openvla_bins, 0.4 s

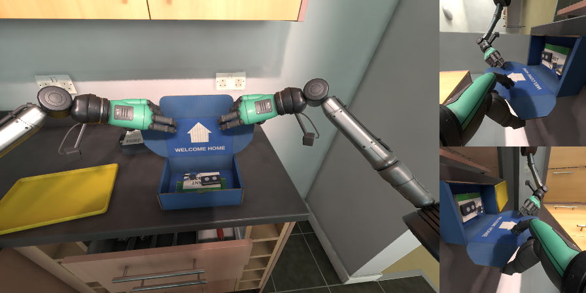R 50 -69 535, -41 12 91, -90 13 -42, 80, tips 14 -1 124, 23 94 126, 6 94 125, -10 40 67, -21 39 59. L -181 -55 516, 22 8 97, -97 -1 23, 80, tips 14 1 124, 23 -94 125, 7 -94 125, -10 -40 66, -22 -39 60. Base. Head -6 33. Camera 463, 1 -80 -60

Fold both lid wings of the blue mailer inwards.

130 133 121 128 150 146 209 128 128 128 128 128 128 128 128 128 128 128 128 128 128 128 132 133 123 128 105 111 204 129 127 127 128 128 128 128 128 128 128 128 128 128 128 128 128 128 128 128 128
